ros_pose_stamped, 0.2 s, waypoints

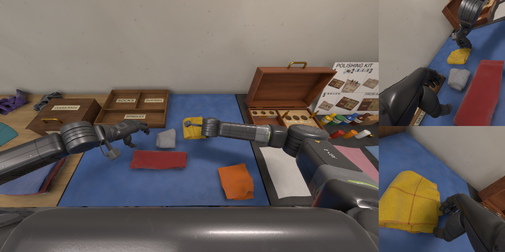R 456 -107 16, 0 -7 -100, 97 -24 2, 45, tips 14 17 125, 21 77 125, 4 77 125, -12 78 122, -28 79 109. L 338 214 143, 11 -8 -99, -81 57 -14, 58, tips 15 -10 124, 21 -83 125, 4 -84 125, -13 -84 122, -28 -86 109. Base. Head 0 54. Camera 65 2 625, 58 0 -82, 0 -100 0
right_pose: {position: {x: 0.4563, y: -0.1065, z: 0.0164}, orientation: {x: 0.787, y: 0.616, z: -0.022, w: 0.029}}
right_gripper: {position: 0.0453}
right_thumb: {thumb_x: 0.0140, thumb_y: 0.0165, thumb_z: 0.1246}
right_index: {index_x: 0.0208, index_y: 0.0765, index_z: 0.1253}
right_middle: {middle_x: 0.0041, middle_y: 0.0771, middle_z: 0.1251}
right_ring: {ring_x: -0.0123, ring_y: 0.0775, ring_z: 0.1220}
right_little: {little_x: -0.0280, little_y: 0.0794, little_z: 0.1090}
left_pose: {position: {x: 0.3380, y: 0.2143, z: 0.1429}, orientation: {x: -0.460, y: 0.885, z: -0.062, w: 0.029}}
left_gripper: {position: 0.0581}
left_thumb: {thumb_x: 0.0147, thumb_y: -0.0103, thumb_z: 0.1239}
left_index: {index_x: 0.0209, index_y: -0.0832, index_z: 0.1251}
left_middle: {middle_x: 0.0043, middle_y: -0.0836, middle_z: 0.1247}
left_ring: {ring_x: -0.0126, ring_y: -0.0840, ring_z: 0.1216}
left_little: {little_x: -0.0279, little_y: -0.0860, little_z: 0.1095}
base: {forward: 0.0000, left: 0.0000, turn_left: 0.000}
head: {pan: 0.000, tilt: 0.951}

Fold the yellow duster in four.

right_pose: {position: {x: 0.4563, y: -0.1065, z: 0.0124}, orientation: {x: 0.787, y: 0.616, z: -0.022, w: 0.030}}
right_gripper: {position: 0.0337}
right_thumb: {thumb_x: 0.0150, thumb_y: 0.0250, thumb_z: 0.1245}
right_index: {index_x: 0.0208, index_y: 0.0685, index_z: 0.1253}
right_middle: {middle_x: 0.0041, middle_y: 0.0691, middle_z: 0.1251}
right_ring: {ring_x: -0.0123, ring_y: 0.0685, ring_z: 0.1220}
right_little: {little_x: -0.0270, little_y: 0.0703, little_z: 0.1090}
left_pose: {position: {x: 0.3375, y: 0.2145, z: 0.1430}, orientation: {x: -0.460, y: 0.885, z: -0.062, w: 0.029}}
left_gripper: {position: 0.0580}
left_thumb: {thumb_x: 0.0148, thumb_y: -0.0103, thumb_z: 0.1239}
left_index: {index_x: 0.0208, index_y: -0.0830, index_z: 0.1251}
left_middle: {middle_x: 0.0044, middle_y: -0.0836, middle_z: 0.1247}
left_ring: {ring_x: -0.0126, ring_y: -0.0825, ring_z: 0.1216}
base: {forward: -0.0003, left: -0.0001, turn_left: 0.000}
head: {pan: 0.004, tilt: 0.942}
